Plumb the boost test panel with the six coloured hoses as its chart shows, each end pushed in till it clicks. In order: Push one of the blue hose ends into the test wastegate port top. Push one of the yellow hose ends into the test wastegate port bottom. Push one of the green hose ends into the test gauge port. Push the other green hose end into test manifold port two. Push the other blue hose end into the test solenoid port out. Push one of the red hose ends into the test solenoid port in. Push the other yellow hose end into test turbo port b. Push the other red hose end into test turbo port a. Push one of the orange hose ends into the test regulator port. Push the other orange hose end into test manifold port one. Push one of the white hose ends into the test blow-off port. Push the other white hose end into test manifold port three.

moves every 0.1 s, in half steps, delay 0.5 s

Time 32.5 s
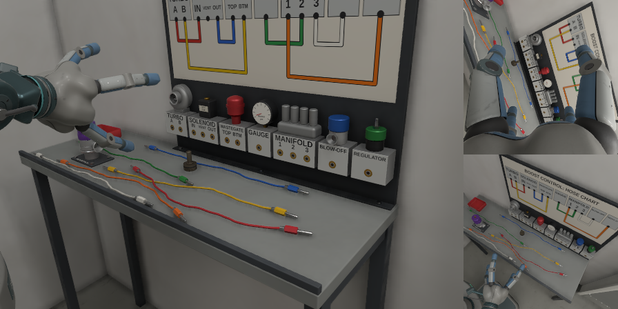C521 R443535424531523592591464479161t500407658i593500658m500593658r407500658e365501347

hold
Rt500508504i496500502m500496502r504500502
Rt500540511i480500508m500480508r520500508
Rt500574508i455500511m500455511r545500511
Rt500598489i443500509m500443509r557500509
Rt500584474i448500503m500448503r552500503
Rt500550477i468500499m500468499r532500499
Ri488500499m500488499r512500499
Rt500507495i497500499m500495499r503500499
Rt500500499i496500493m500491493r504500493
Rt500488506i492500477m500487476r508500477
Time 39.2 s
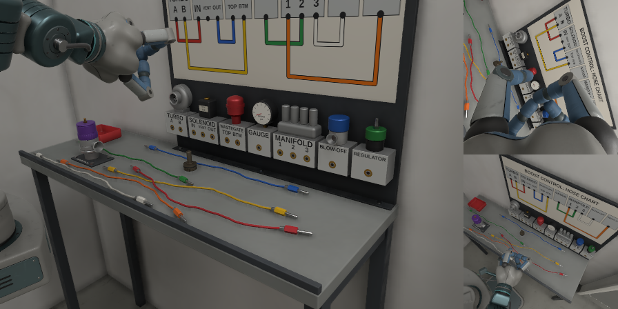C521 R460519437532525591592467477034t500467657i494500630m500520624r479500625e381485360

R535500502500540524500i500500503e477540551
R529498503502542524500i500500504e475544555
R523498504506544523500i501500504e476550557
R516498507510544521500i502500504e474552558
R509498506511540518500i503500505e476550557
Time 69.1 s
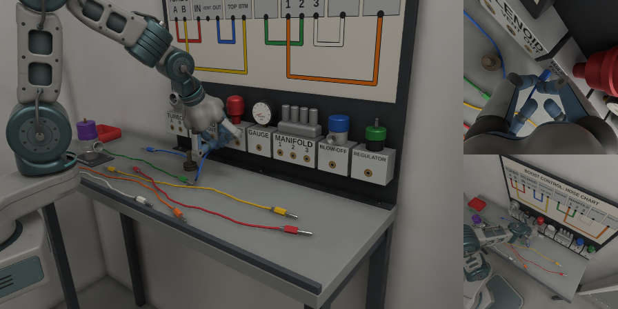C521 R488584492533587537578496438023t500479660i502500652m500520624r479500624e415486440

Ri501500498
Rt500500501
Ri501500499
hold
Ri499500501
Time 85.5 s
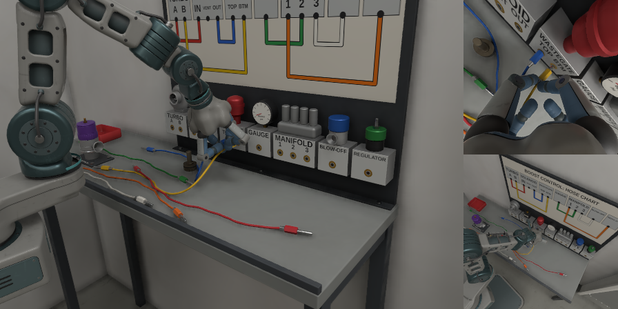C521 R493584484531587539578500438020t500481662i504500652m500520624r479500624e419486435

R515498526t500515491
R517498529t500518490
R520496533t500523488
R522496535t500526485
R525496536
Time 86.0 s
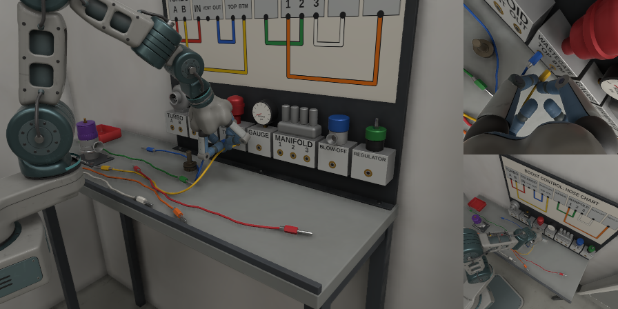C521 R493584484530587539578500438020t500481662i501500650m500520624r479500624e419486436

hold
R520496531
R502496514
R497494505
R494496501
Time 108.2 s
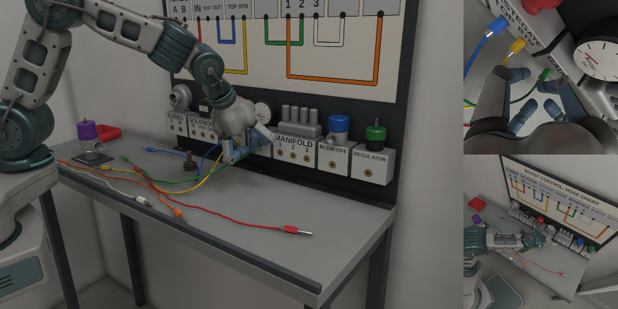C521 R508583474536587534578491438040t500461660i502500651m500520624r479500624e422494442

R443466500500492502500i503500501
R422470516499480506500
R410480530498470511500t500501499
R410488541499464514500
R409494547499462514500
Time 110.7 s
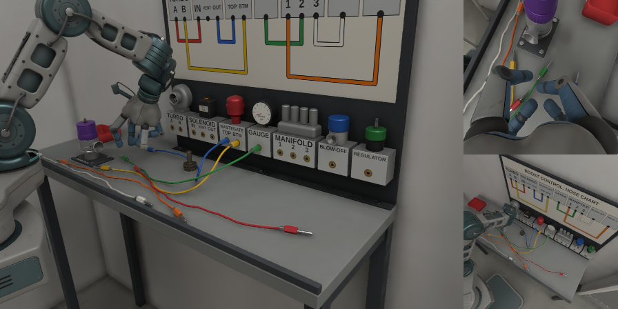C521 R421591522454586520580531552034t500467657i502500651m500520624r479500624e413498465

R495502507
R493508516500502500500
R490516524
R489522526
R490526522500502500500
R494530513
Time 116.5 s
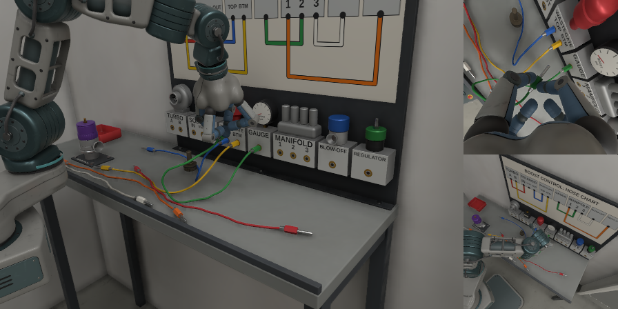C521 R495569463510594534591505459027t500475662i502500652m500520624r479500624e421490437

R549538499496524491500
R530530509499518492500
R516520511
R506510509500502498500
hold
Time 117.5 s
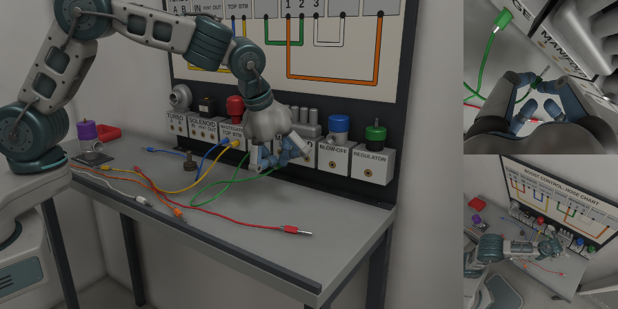C521 R524583453530592524571495430027t500475662i502500652m500520624r479500624e437498435

R505498503
R509496506500498500500
R512496512500496500500
R513496514500496500500
R513496514
R510500512
R510500510504498497500e504510501
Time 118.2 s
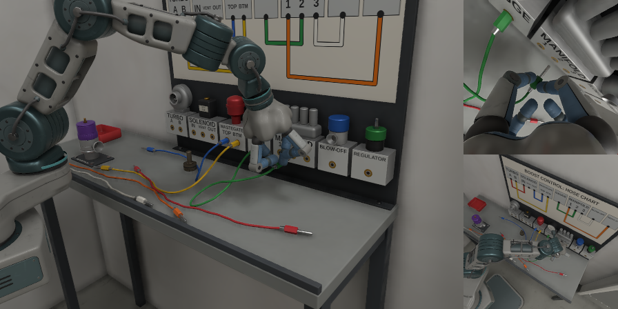C521 R524583454530592524571495430027t500475662i502500652m500520624r479500624e437498435

R510500510507498495500
R508500509514498487500
R508500509519498482500
R508500509519498482500
R507500507514500487500
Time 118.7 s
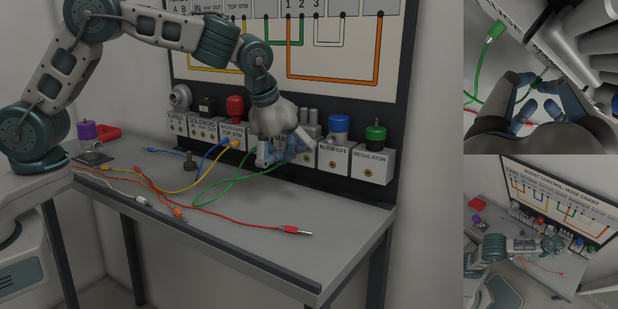C521 R527582457530592524573495432027t500475662i502500652m500520624r479500624e440500436

R505500503509500492500
R503498504
hold
hold
Rt500495499
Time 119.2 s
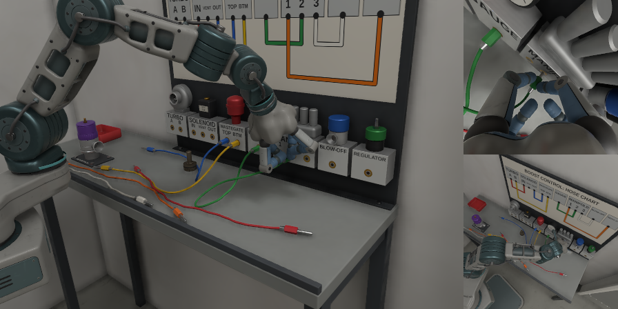C521 R529582459539584537573495432027t500475662i502500652m500520624r479500624e439500434

Ri501500500
Rt500495499
Rt500495498
Rt500495498
Rt500498498
Rt500501499
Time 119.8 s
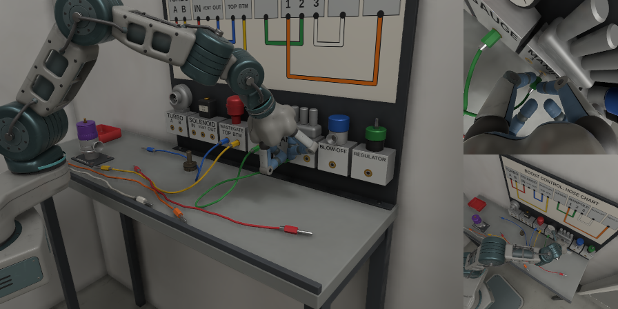C521 R530582459541583539573495432027t500474662i501500652m500520624r479500624e439500433

Rt500502499
Rt500502499i499500500
hold
hold
R500500498498500502500
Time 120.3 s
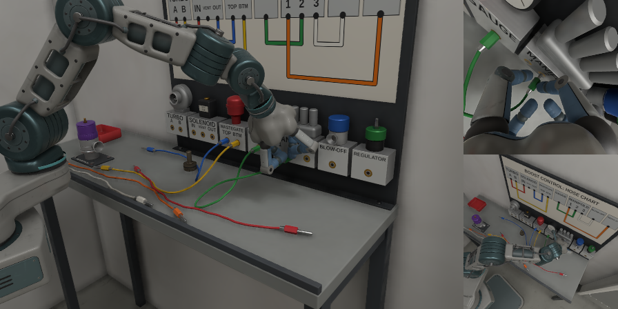C521 R530582460541582539573495432034t500468658i502500652m500520624r479500624e439500433

R497502494498498502500
R492504489496494503500
R487504486495494505500
R485504484493494505500
R483506487493492505500i501500500
R486506490i500500499
R491502496498496502500
R496500499
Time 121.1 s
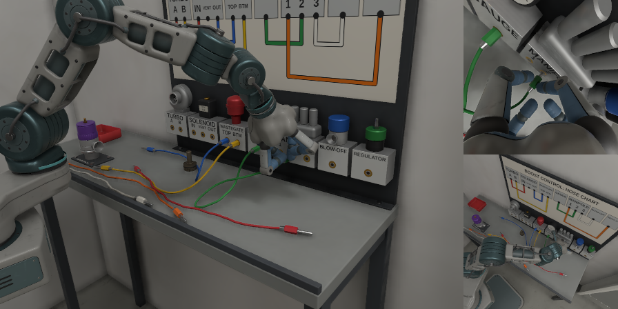C521 R529582459539584538575495434032t500469658i501500652m500520624r479500624e439500432

Ri499500500
hold
hold
Rt500509503
hold
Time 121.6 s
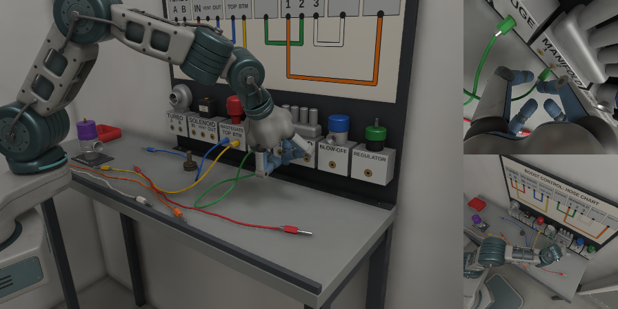C521 R526584456535586536578495438032t500469658i502500651m500520624r479500624e438500432

Rt500509502
Rt500515497
Rt500517496
Rt500517496
Rt500519494i500500501
Rt500524489
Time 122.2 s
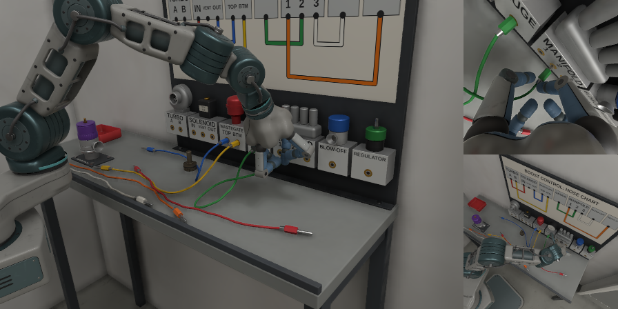C521 R525584456534587537578495438027t500475660i501500652m500520624r479500624e439500432

Rt500527486i499500500
Ri499500499
hold
hold
R503498504
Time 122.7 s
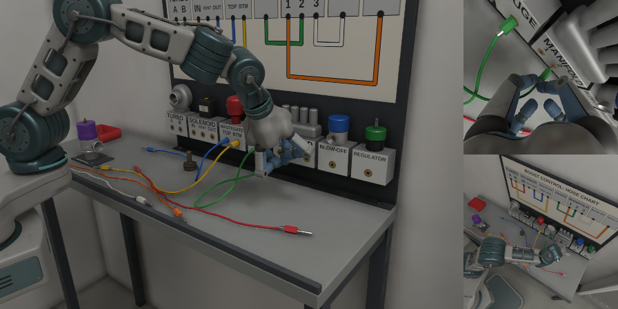C521 R525583456534587537578495438021t500481663i502500652m500520624r479500624e438500432

R505496505
R510496510
R513498516
R518498521
R521498527500500498500
R523498526
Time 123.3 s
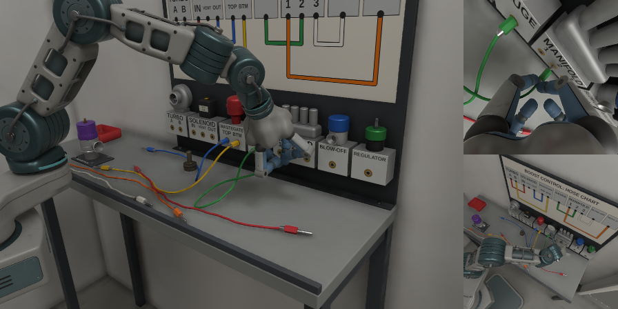C521 R525583456534587537578495438020t500481662i502500652m500520624r479500624e439500432

R518498523
R516498520t500512493i504500503
R515498518t500516491i506500505
R508498511t500521489i509500506
R501496506t500526485i511500507
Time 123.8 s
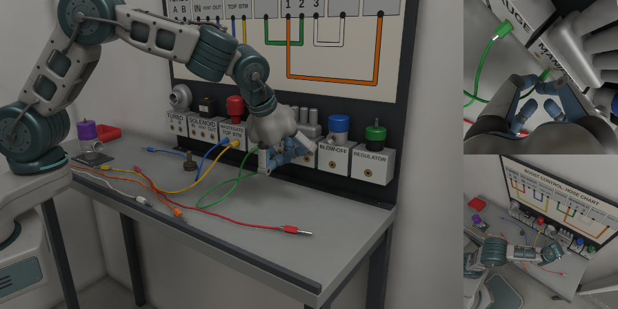C521 R527583458533587536578496438020t500481662i499500650m500520624r479500624e441501432

R498496500i513500508
R495498497t500526485i514500508
hold
hold
hold
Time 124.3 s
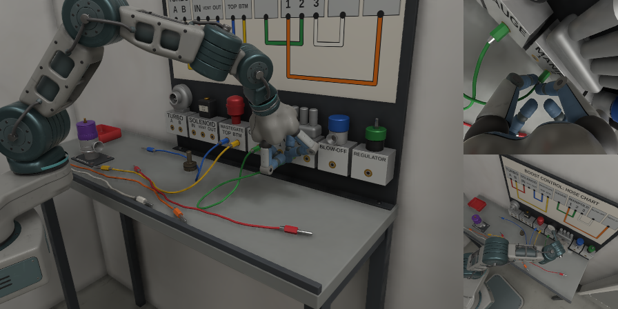C521 R528583459533587536579496438021t500481661i498500650m500520624r479500624e441501433

Rt500491498i502500502
Ri503500503
R498498500t500491498i505500504
R498500500t500489498i505500504
Rt500487501
Rt500490502
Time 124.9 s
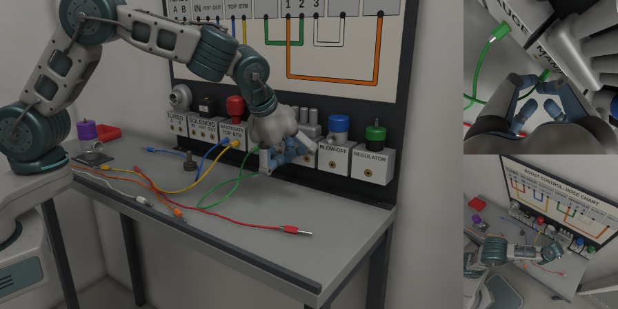C521 R528583458534587536578495438021t500481661i500500650m500520624r479500624e440500433

Rt500495502i503500501
Ri501500499
Rt500501500i501500498
Ri500500498
Ri498500497
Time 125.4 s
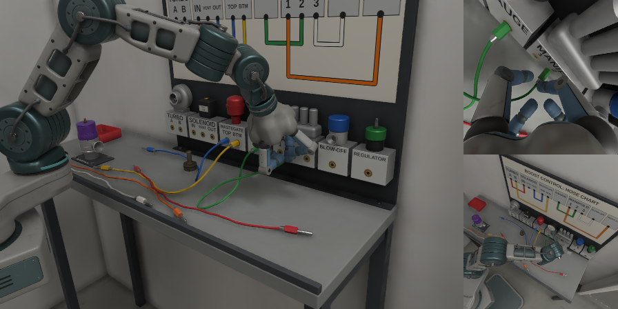C521 R528583458534587536578495438036t500466658i503500653m500520624r479500624e440500433

Ri497500498
R498498500i496500499
R493490495i495500500
R484480491i494500499
R464468494500502500500i497500501
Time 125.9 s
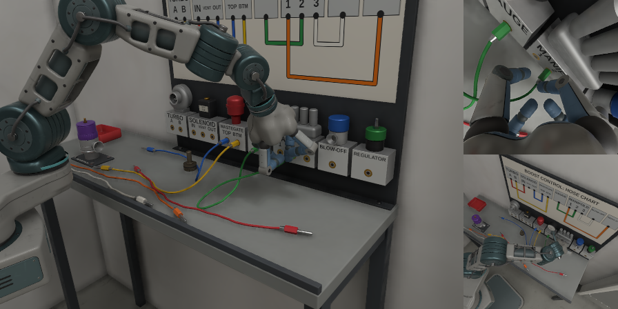C521 R528583458534587536578495438040t500462660i503500651m500520624r479500624e440500433

R443460502500504500500t500503499i502500501
R422460520500510500500t500504498i504500502
R413466536500516500500t500504498i504500501
R409472549502520500500t500503499
R411478557502522502500
R413484560500522502500i501500500
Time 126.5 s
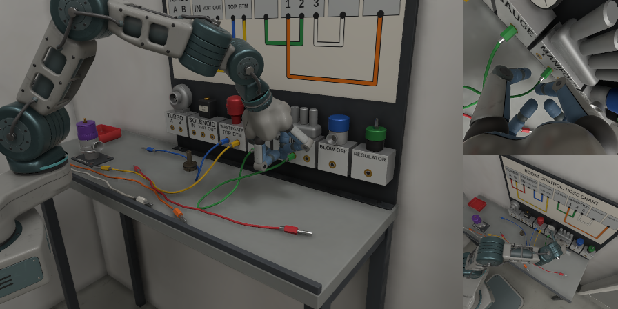C521 R524579457534587536578495438040t500462660i497500650m500520624r479500624e436497433

R416488564500520500500
R416492566500520500500
R417494568500520500500t500500499
R419498571500520500500
R420500573500520500500
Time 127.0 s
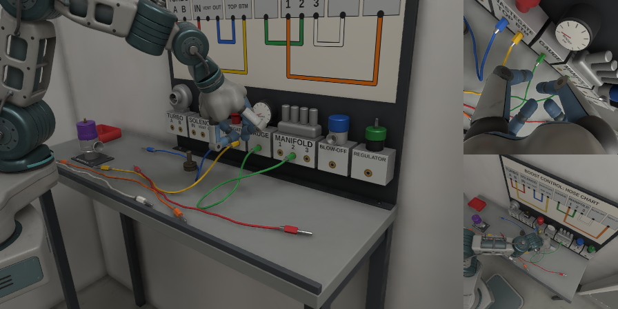C521 R501571467540586532568496427035t500467658i501500652m500520624r479500624e410488440

R422504575502520500500
R424508575502522500500
R426514576500522500500e467510528
R429516578500520500500e474512535
R431522578502520500500e481514542
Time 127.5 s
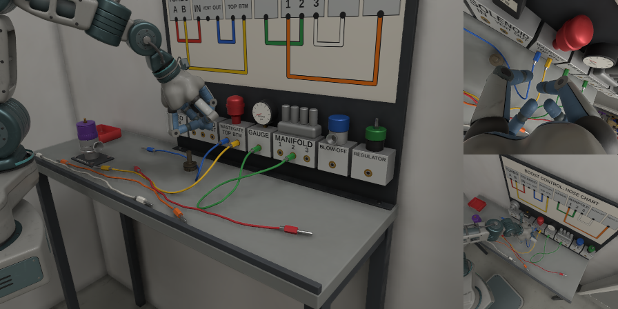C521 R479569484545586525553496415034t500467657i501500652m500520624r479500624e387486445

R435528579502520500500e485518551
R437536580502520500500
R439542580502520500500
R448552574502520500500
R456562569502520500500
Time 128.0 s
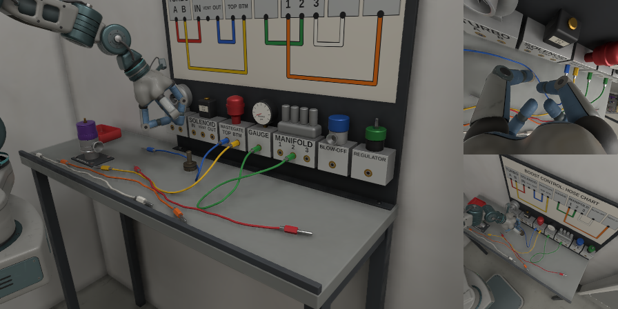C521 R459571504549585516535497407034t500467657i501500652m500520624r479500624e376487451

R466570559502520500500
R478572547502518500500
R489564530502512500500
R497552517
R501536508500502500500
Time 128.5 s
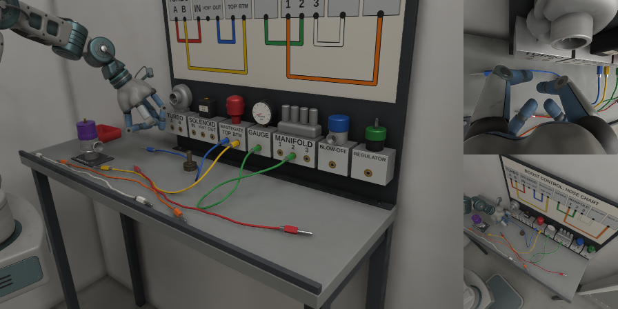C521 R443581525552585508517499401035t500467657i502500652m500520624r479500624e374494468

R503522504500500500500
R497510496
R492500487
R486498478500496500500t500501501
R484500477498492500500
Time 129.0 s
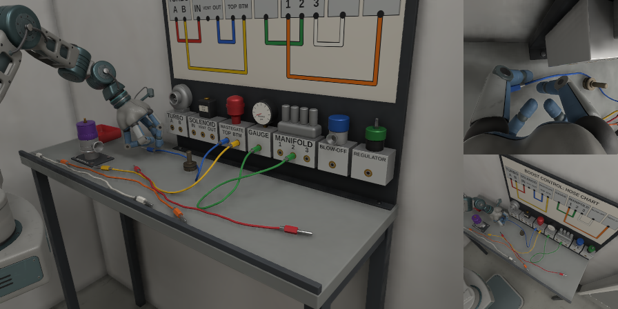C521 R437599535553585502503500400035t500467657i502500652m500520624r479500624e375505483

R487500474496482501500
R489498474496472501500
R491498473494466503500t500500499
R491498475494464503500
R492498477494464503500
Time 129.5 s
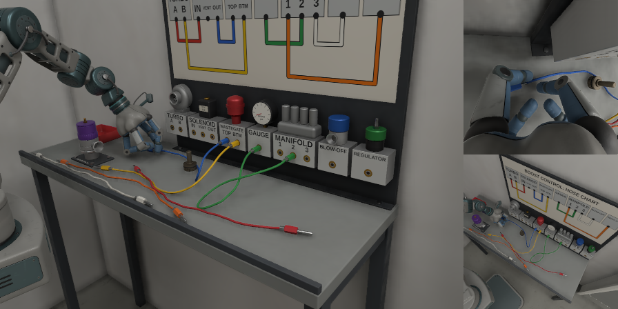C521 R436601534553585502504500400035t500467657i502500652m500520624r479500624e374505483

R491498475494464501500
R494498477494464501500
R492500479494464503500
R492500479494464503500
R490498479494464503500
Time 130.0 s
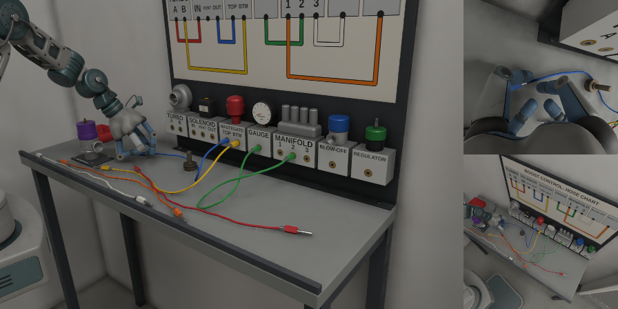C521 R433601527550586512529496404034t500468657i502500652m500520624r479500624e373499474

R490498479494466503500t500500501
R491498481494466503500
R491498481494464503500
R491500481494464503500e506494477
R491500483494470501500
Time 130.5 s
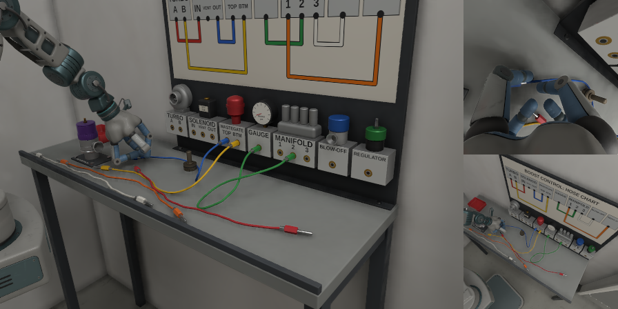C521 R430601522543587523559492420034t500468657i502500652m500520624r479500624e374493465

R490500488496476501500t500499499
R495496493498484502500
R501492496499490504500
R502490500499484508500
R502488502500476512500
